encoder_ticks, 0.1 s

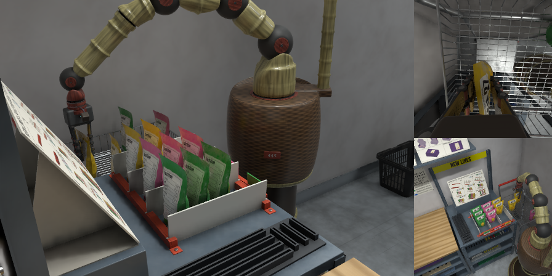R joints 69 48 25 59 0 48 65, 289 -684 -13, 0 1 -100, -71 70 0, 29. Torso joints 259. Base. Camera 1493 -22 600, -90 -15 -40, -15 99 -3
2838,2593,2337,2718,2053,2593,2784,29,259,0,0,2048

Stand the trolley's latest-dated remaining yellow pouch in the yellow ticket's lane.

2838,2592,2336,2717,2052,2595,2784,27,259,0,0,2048
